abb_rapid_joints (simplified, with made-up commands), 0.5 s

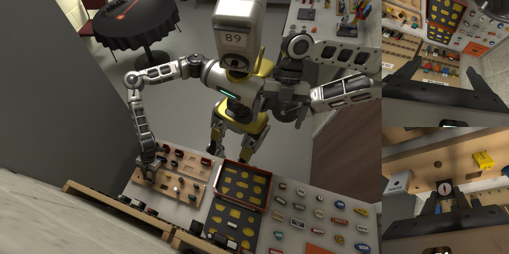R joints 98 35 -124 93 -113 39 -125, 562 -151 69, 47 16 -87, -32 95 0, 41. L joints 27 133 49 131 -37 97 -100, 198 227 467, 49 21 -85, -40 92 0, 110. Torso joints 466. Base. Camera 565 285 969, -33 -43 -84, -64 76 -13
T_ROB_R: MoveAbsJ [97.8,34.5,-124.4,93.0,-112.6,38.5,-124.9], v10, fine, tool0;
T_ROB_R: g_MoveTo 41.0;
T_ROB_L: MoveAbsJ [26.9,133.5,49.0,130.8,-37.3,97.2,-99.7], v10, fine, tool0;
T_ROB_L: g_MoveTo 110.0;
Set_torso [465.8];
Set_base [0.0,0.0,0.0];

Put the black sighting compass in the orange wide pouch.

T_ROB_R: MoveAbsJ [108.3,37.8,-120.7,101.5,-104.2,47.5,-127.3], v200, fine, tool0;
T_ROB_R: g_MoveTo 35.4;
T_ROB_L: MoveAbsJ [26.9,133.4,48.9,130.8,-37.4,97.2,-99.7], v10, fine, tool0;
